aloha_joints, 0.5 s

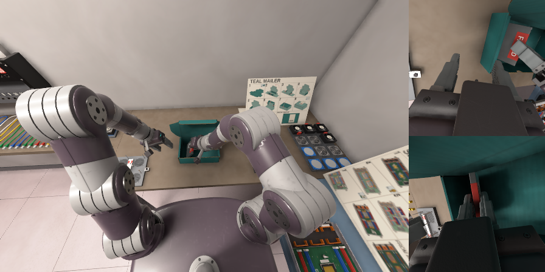R joints -21 1 57 96 122 19 -87, 442 27 907, 43 47 -77, -5 -84 -54, 15. L joints 8 26 -8 130 40 33 -43, 415 161 961, 14 -34 -93, -2 -94 34, 60. Torso joints 673. Base. Head -5 52. Camera 17 -6 1542, 61 -5 -79, -9 -100 0
[0.146, 0.448, -0.134, 2.262, 0.704, 0.583, -0.744, 0.63, -0.370, 0.020, 0.996, 1.674, 2.132, 0.338, -1.510, 0.16, 0.673, 0.000, 0.000, 0.000, -0.086, 0.907]

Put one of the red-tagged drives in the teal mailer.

[0.146, 0.448, -0.134, 2.262, 0.704, 0.583, -0.744, 0.63, -0.335, 0.013, 1.039, 1.665, 2.136, 0.371, -1.545, 0.38, 0.673, 0.000, 0.000, 0.000, -0.085, 0.906]
